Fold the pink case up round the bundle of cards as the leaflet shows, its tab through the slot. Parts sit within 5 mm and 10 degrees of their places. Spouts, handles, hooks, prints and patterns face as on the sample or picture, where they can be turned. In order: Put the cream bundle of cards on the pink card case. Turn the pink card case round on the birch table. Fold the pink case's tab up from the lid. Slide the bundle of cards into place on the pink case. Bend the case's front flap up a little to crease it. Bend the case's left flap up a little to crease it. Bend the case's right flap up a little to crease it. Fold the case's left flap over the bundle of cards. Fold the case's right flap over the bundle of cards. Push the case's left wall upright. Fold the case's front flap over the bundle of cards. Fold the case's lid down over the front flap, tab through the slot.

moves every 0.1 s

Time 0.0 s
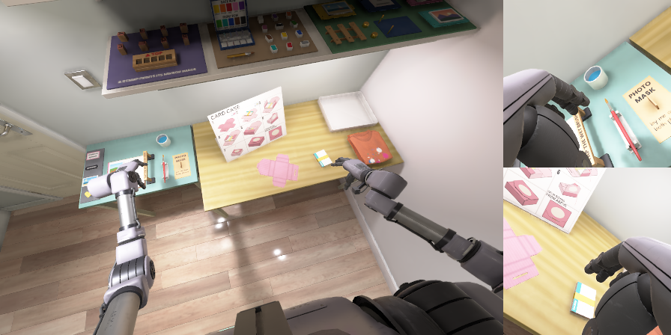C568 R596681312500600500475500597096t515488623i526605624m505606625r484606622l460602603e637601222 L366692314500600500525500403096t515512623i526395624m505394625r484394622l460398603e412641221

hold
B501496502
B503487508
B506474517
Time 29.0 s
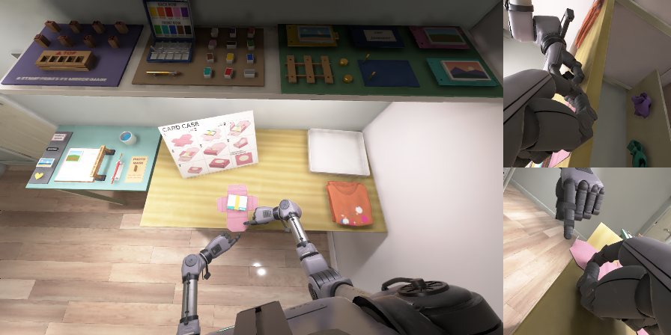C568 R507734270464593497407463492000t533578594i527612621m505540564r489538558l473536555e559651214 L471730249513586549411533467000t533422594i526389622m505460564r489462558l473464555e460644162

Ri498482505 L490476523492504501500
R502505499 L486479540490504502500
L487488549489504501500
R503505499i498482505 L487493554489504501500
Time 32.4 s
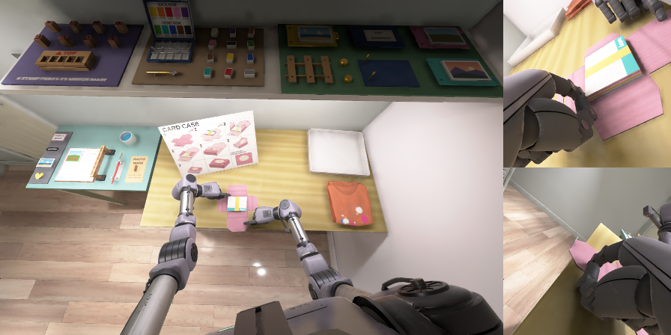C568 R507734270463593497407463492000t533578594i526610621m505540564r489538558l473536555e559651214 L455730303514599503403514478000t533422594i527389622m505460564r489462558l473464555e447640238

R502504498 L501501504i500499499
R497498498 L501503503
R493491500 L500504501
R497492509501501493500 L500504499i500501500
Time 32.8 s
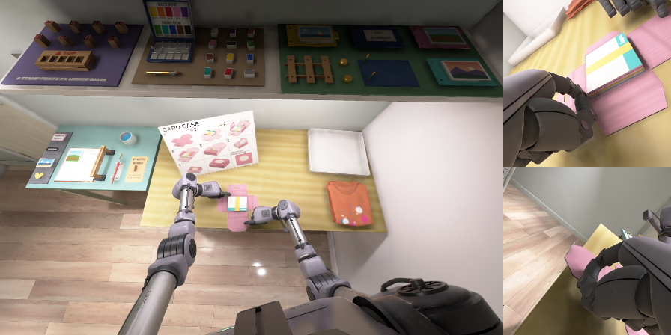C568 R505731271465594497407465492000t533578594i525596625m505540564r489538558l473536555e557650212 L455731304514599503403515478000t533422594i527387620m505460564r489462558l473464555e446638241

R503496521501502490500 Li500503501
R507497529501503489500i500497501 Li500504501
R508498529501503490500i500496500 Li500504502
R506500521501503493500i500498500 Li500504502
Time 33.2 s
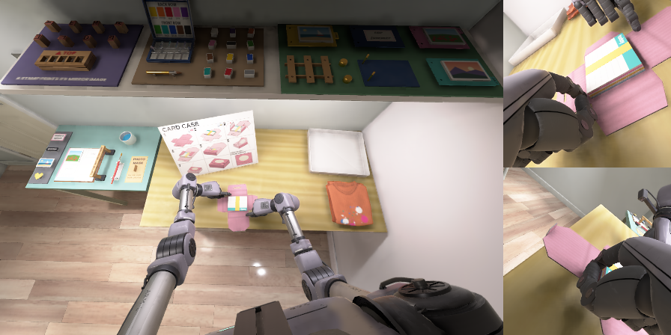C568 R508730281477597498403477495000t533578594i525597625m505540564r489538558l473536555e554650217 L455731304515599503404515478000t533422594i527387620m505460564r489462558l473464555e446638241

R503502514i500499500
R504503509 Li499506502
R505502508i500501500
R504502505i500501500
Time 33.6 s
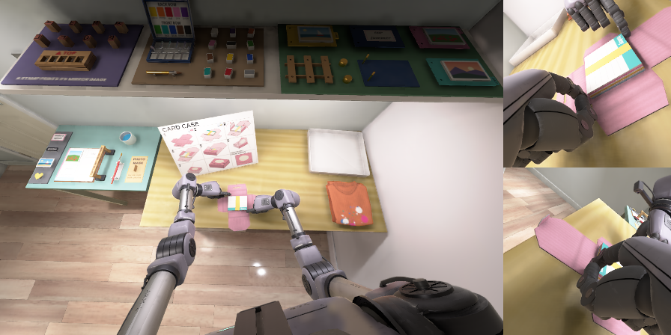C568 R510730285478598499403478495000t533578594i526602624m505540564r489538558l473536555e555651220 L455731304515599503404515478000t533422594i527389621m505460564r489462558l473464555e446638241

Ri500502500 L499502499500500502500i499506502
Ri500503499 L499502499
Ri500504499
R499500501500500498500i501504499 L499503499500500501500
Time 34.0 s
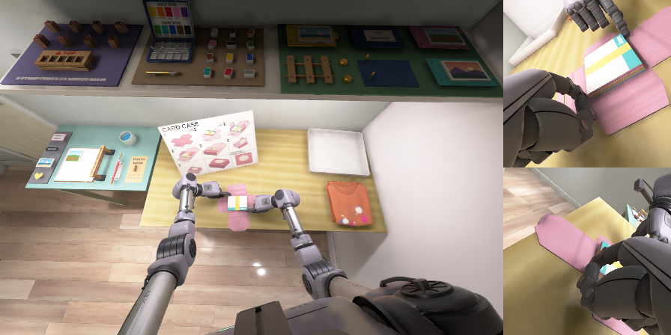C568 R510731285479598499402479495000t533578594i526606623m505540564r489538558l473536555e555651220 L455731304515599503404515478000t533422594i527389621m505460564r489462558l473464555e446638241

R499497501500497495500 L498504499
R498494501501495493500i500502499 L497506499
R499495501501496495500i500502499 Li499507503
R500498500i500502499 Li499508503
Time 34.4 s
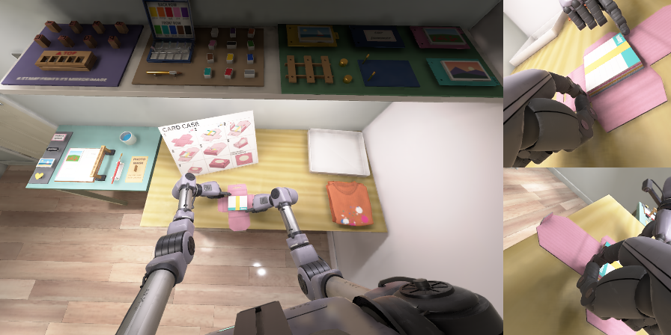C568 R510729286486599499402486490000t533578594i526609622m505540564r489538558l473536555e551650221 L455731304516599503404516479000t533422594i527387620m505460564r489462558l473464555e445637242

hold
Li499510504
hold
Li499510504
R500500499 Li499511504
R500501499
hold
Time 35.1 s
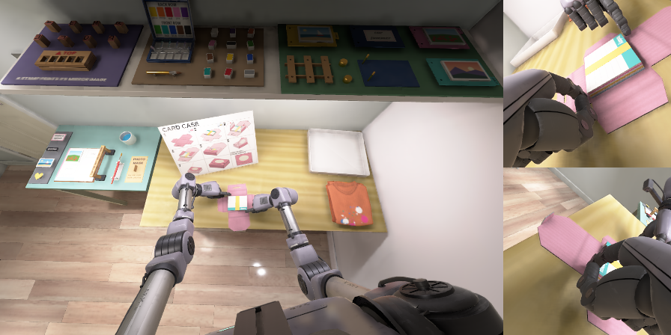C568 R510729285486599499402486490000t533578594i526610621m505540564r489538558l473536555e551650220 L455731304516599503404516479000t533422594i527388621m505460564r489462558l473464555e445637242

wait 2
R500500501 Li499511503
R501501502
R503501504 Li499512503
R503500504 Li499512504
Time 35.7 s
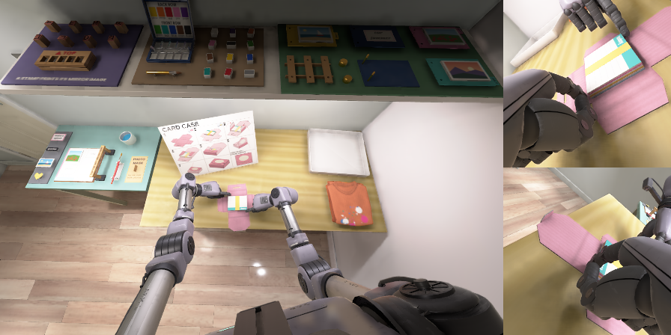C568 R510729286486599499402486490000t533578594i526610621m505540564r489538558l473536555e552650222 L455731304516599503404516479000t533422594i527389621m505460564r489462558l473464555e445637242

hold
R500500500 Li499512504
hold
Li499513504
R500499499 L499503499
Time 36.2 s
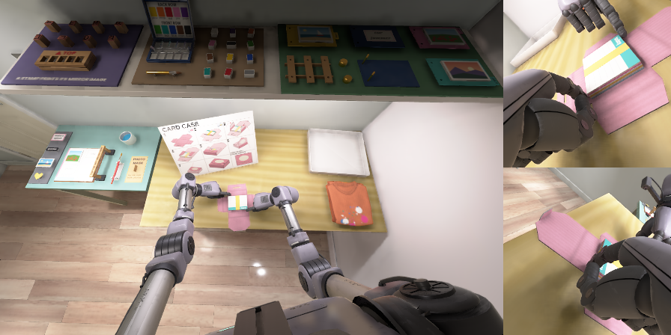C568 R511729287486599499402486490000t533578594i526610621m505540564r489538558l473536555e552650222 L455731304516599503404517479000t533422594i527389621m505460564r489462558l473464555e445637242

R501493497 L502494499
R502487498500500499500 L506484498500501503500i499513504
R503485516500500498500 L511485489500506502500i499508502
R504486538500500496500 L514491483500511501500i501494498
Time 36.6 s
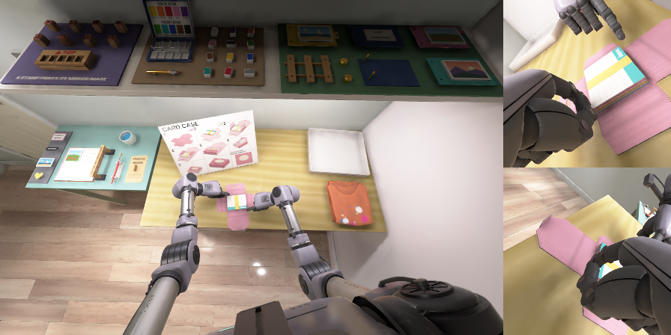C568 R512725288487599499401487490000t533578594i526610621m505540564r489538558l473536555e552650222 L458726302514599503403514482000t533422594i525402625m505460564r489462558l473464555e449642235

R503489553501500495500 L509497487500509501500i501490497
R501494553500500495500 L503499495i501489497
R499499552500500495500
R498502550501500495500
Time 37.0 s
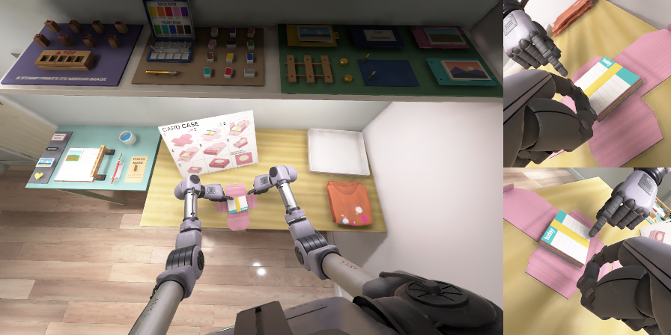C568 R513722311494600499401494490000t533578594i526610621m505540564r489538558l473536555e550648244 L460725298513599502401514490000t533422594i526391622m505460564r489462558l473464555e452643232

R497509537501500496500
R498516525501500496500
R499512511501500497500
R499504503
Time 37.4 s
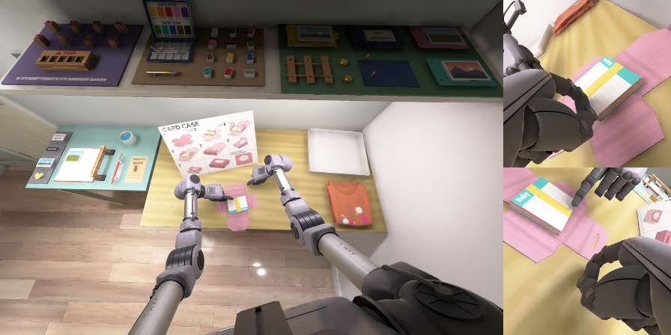C568 R512726323500600500401500490000t533578594i526610621m505540564r489538558l473536555e547642259 L460725299513599502401514490000t533422594i526390622m505460564r489462558l473464555e452643232

hold
R500501499
hold
hold
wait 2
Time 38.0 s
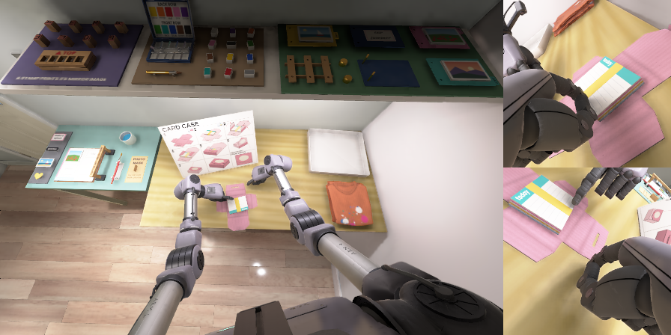C568 R512727323500600500401500490000t533578594i526610621m505540564r489538558l473536555e547642259 L460725299514599502401514490000t533422594i526390622m505460564r489462558l473464555e452643232

hold
R503495484500500501500 L493497491499500501500
R507492467500499502500 L486495481499499503500
R507497455499499502500 L484497473499499504500
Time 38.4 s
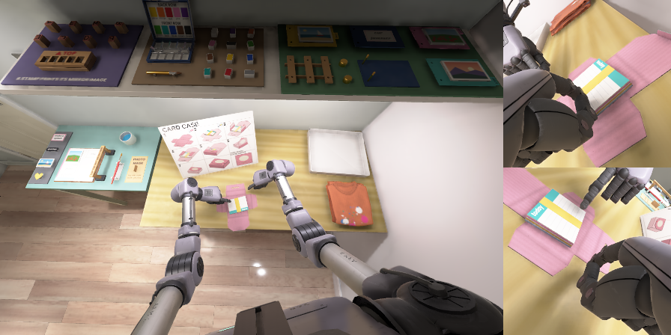C568 R514725314498600500401498489000t533578594i526610621m505540564r489538558l473536555e548646249 L456724293511599501401511489000t533422594i526390622m505460564r489462558l473464555e451645227

R505501456499499502500 L484498476500499504500
R503502463500499503500 L486501485500499504500
R501504471500499503500 L490507490499499503500
R500507484 L497511496
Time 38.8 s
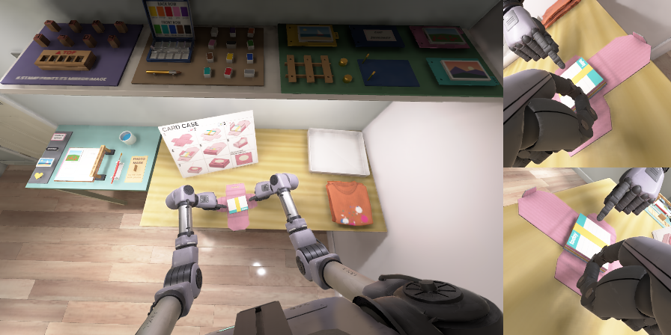C568 R515726299495600500401495488000t533578594i526610621m505540564r489538558l473536555e551650233 L451725287506600500401506488000t533422594i526390622m505460564r489462558l473464555e450648219

R496508494 L501511500500500501500
R495505499 L504506502
R495502499 L505502502
R495501498 L506501502
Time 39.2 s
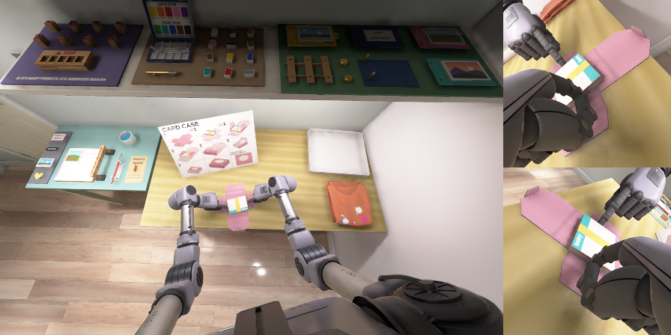C568 R513728298495600500401495488000t533578594i526610621m505540564r489538558l473536555e550650232 L452728288505600500401505488000t533422594i526390622m505460564r489462558l473464555e451648220

R495500499 L505500502
L504500501
Li500498499
R499500500i500503499
Li500496498
Ri500504498 L500500500i501495498
